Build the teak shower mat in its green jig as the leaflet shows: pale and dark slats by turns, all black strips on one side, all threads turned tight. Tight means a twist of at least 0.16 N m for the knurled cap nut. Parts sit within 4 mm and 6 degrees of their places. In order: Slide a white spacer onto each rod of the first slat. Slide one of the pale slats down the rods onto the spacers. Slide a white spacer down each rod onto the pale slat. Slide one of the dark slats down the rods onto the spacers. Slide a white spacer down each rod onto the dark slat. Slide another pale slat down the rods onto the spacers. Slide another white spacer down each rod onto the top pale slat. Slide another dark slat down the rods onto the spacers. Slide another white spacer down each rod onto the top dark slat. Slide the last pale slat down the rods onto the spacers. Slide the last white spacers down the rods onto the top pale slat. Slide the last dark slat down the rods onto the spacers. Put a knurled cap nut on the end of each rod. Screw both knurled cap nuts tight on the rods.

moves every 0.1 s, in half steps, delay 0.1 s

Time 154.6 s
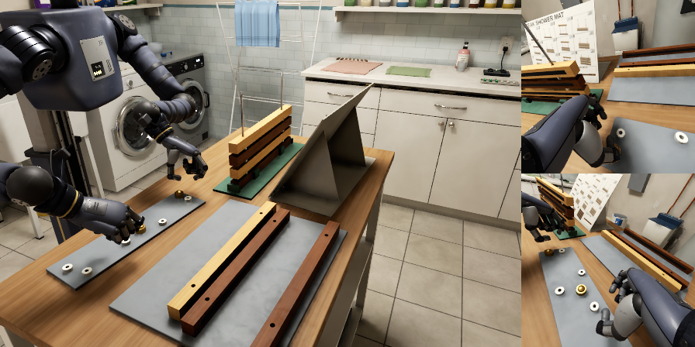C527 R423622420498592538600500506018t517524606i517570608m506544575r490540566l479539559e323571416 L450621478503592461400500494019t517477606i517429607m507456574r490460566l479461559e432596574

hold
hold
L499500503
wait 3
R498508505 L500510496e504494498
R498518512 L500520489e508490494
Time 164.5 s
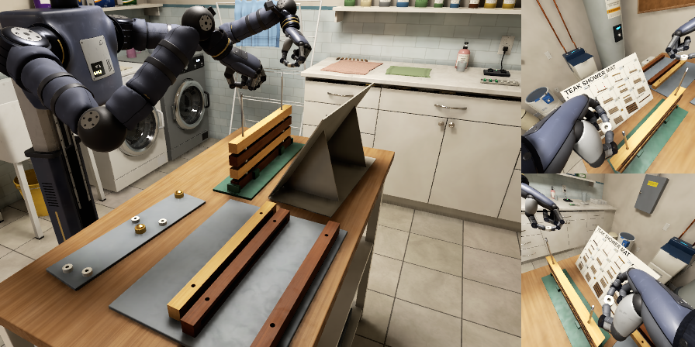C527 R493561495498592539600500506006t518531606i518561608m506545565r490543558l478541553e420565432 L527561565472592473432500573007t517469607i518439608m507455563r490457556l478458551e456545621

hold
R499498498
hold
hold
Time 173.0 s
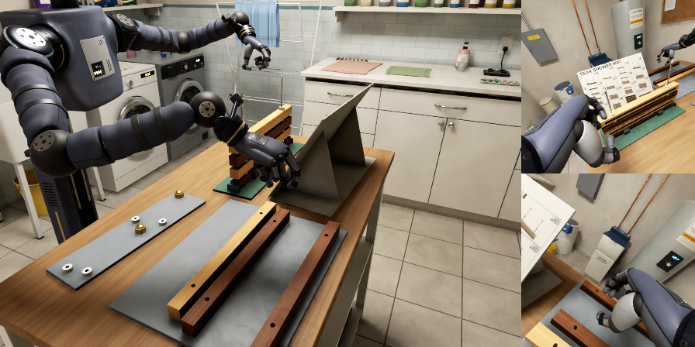C527 R514598425525597505591478465034t515522624i524571625m506571625r490540566l479539559e402572420 L494567585489589456416515551018t516477606i517429608m507457574r490460566l479460559e415549664

R531542412487514495500 L446480516494494496500
R522546411485514495500 L455480521491496495500
R516546413484512493500 L467482524491500493500
R512542424487512495500 L479486524493502494500
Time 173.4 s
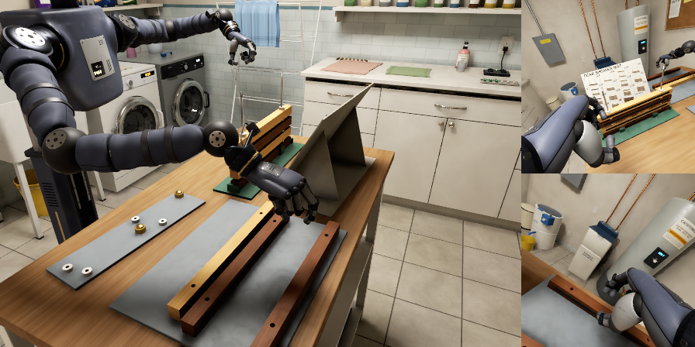C527 R520607404528596493587472459034t515522624i524571625m506572625r490540566l479539559e406573423 L483562588495587451414521547018t517477606i517429608m507457574r490460566l479460559e401537671

R506538437490510496500 L487490521494504496500
R504528457492506497500 L493494516
R500516474495504498500 L497496510497502499500
R500506489
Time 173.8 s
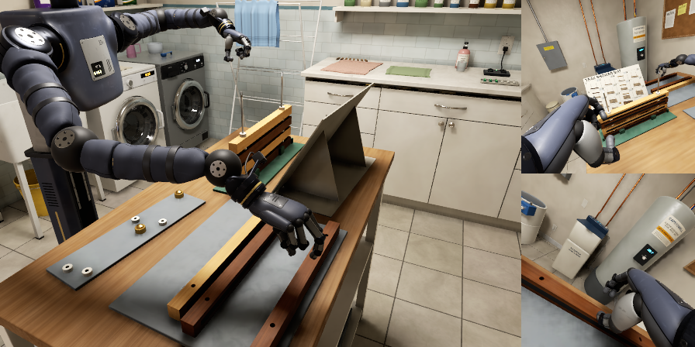C527 R521615391530594485583467456034t515522624i524571625m506572625r490540566l479539559e408573425 L481560592496585448416525548018t517477606i517429608m507457574r490460566l479460559e396531672

R501502497497500499500
hold
L500500500
hold
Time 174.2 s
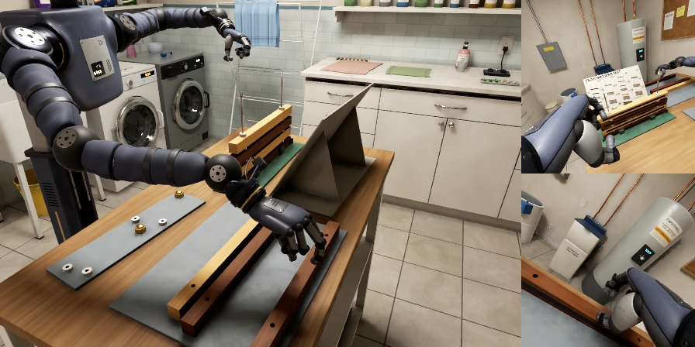C527 R522615390530594484583466456034t515522624i524571625m506572625r490540566l479539559e408573425 L481560592496585448416526548018t516477606i517429608m507457574r490460566l479460559e396531672

hold
R498510501
R498524501
R500538500
R500544500
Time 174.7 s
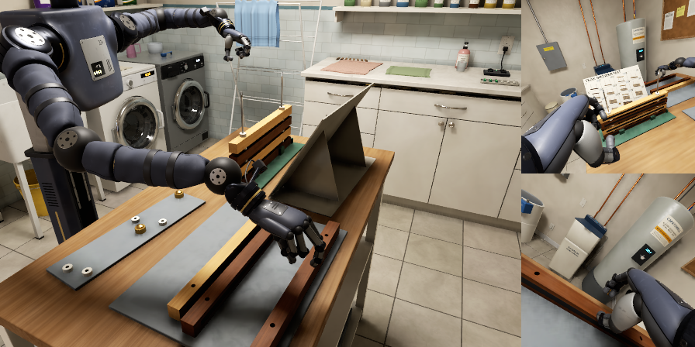C527 R521619391530594484583466456034t515522624i524571625m506572625r490540566l479539559e409574427 L481560592496585448416526548018t516477606i517429608m507457574r490460566l479460559e396531672

R499538498
R500528500
R500520500
R500516500
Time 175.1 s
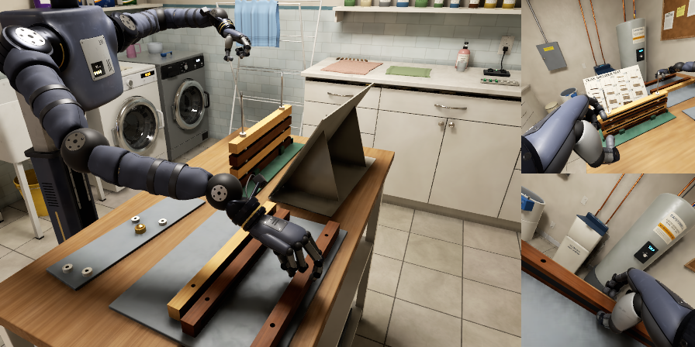C527 R521627391530594484583466456034t515522624i524571625m506572625r490540566l479539559e410576429 L481560592496585448416526548018t516477606i517429608m507457574r490460566l479460559e396531672

hold
hold
hold
Rt500505500i500495500m500496500
hold
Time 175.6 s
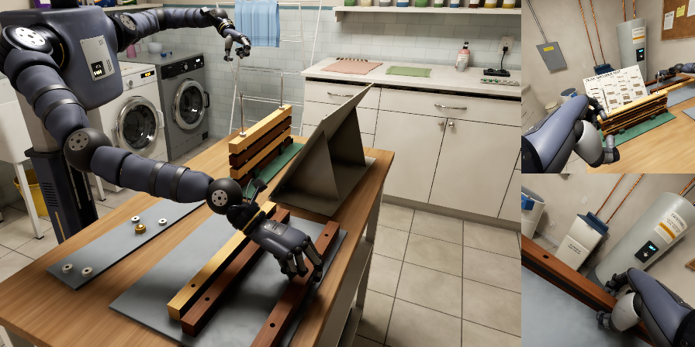C527 R522628391530594484583466456032t515523624i524570625m506571625r490540566l479539559e411576430 L481560592496585448416526548018t516477606i517429608m507457574r490460566l479460559e396531672

Rt500505500i500495500m500495500
Rt500501500i500499500m500499500
Rt501515496i499492498m500494498r500500499l500500499
Rt503529489i498485495m500487494r500500497l500500497
Rt504538483i497480493m499482492l501500497
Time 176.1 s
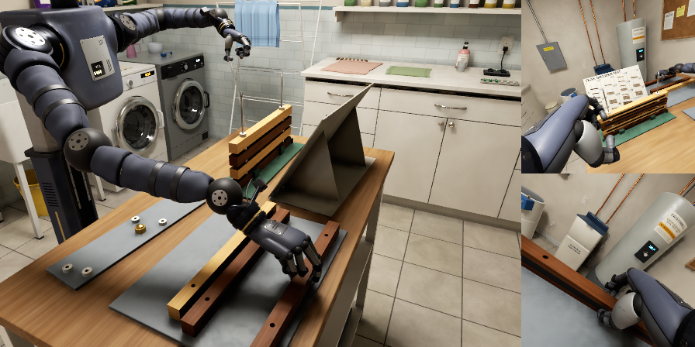C527 R522628391530594484583466456024t515528624i524567625m507568625r490540565l478539558e411576430 L481560592496585448416526548018t516477606i517429608m507457574r490460566l479460559e396531672

Rt504536484r500500497
Rt504536484i498480493m499482493r500500497l501501498
Rl500501498
Rr500500497l500500498
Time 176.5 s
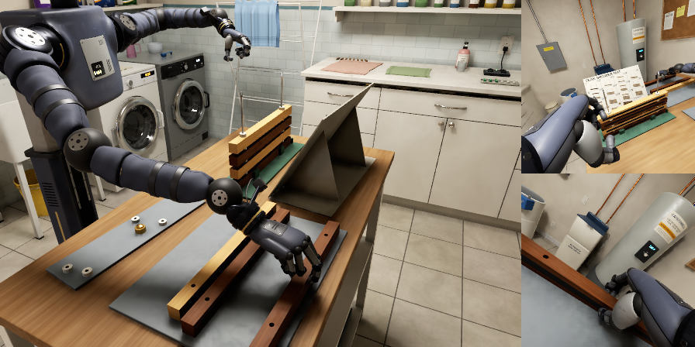C527 R521628391530594484583466456023t515528624i524566625m506567625r490540561l479540555e411576430 L481560592496585448416526548018t517477606i517429608m507457574r490460566l479460559e396531672

Rm499483493r500500497l500500498
hold
Rl502498501
hold
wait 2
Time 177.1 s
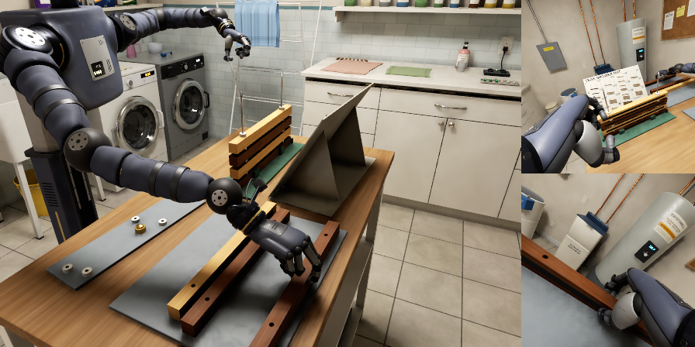C527 R521628391530594484583466456023t515528624i524566625m506567625r491540559l480538554e411576430 L481560592496585448416526548018t516477606i517429608m507457574r490460566l479460559e396531672

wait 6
R500486500
R500468500
R500448500
R501434502
